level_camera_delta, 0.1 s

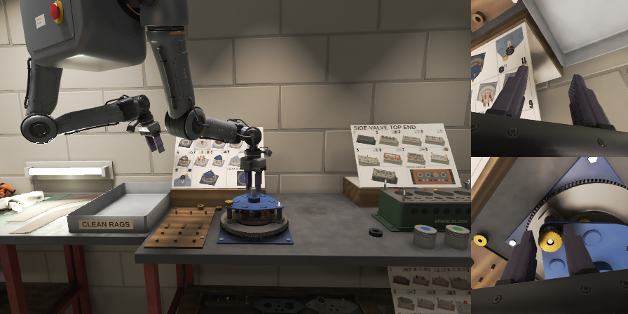R 65 304 994, 0 100 0, 77 0 -63, 36. L -356 160 1142, 22 95 24, -75 0 66, 52. Base. Camera 419, 0 18 98, 100 2 0

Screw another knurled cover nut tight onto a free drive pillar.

R500500499500450500500 L500500499 B500500500
